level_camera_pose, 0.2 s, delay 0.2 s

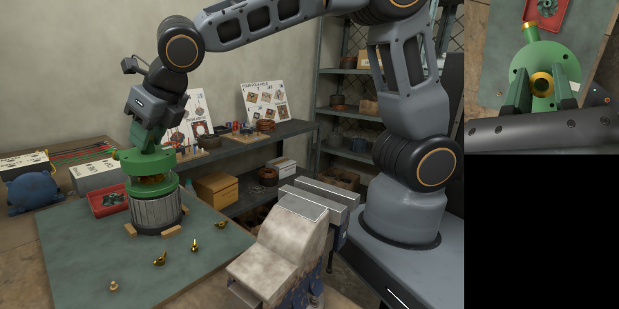R -169 137 482, -47 86 21, 44 2 90, 29. Base. Camera 1259, -1 34 94, 100 2 0
R458534370453586521544502590029 B500500500

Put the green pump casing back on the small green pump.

R458537370453586521544502590001
